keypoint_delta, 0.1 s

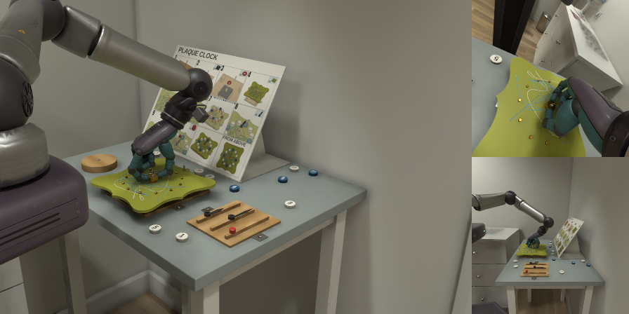R -181 472 1038, 0 100 0, -90 0 -43, 9, tips 17 30 107, 18 63 107, 6 45 63, -10 43 56, -22 42 51. Base. Camera 507, 1 37 93, 100 -2 0

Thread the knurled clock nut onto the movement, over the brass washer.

R502502500493499486506499515t501508497i502489495m500500501r500500500l500500501 B500500500
